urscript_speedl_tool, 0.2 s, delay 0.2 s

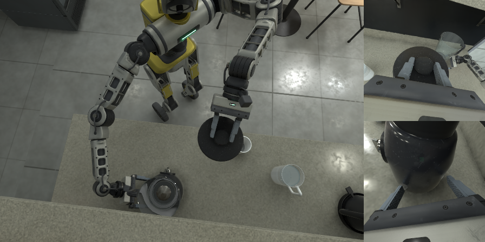R -154 992 -88, 80 58 -14, 8 -34 -94, 110. L 128 629 113, -20 53 -83, -97 0 23, 50. Camera 1056, 0 97 25, 100 0 0

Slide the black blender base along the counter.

speedl(in_tool([0.046, -0.036, 0.041, 0.10, 0.07, -0.08]), a=5) # right
rq_move(0) # right
speedl(in_tool([0.000, 0.000, 0.000, 0.00, 0.00, 0.00]), a=5) # left
rq_move(162) # left
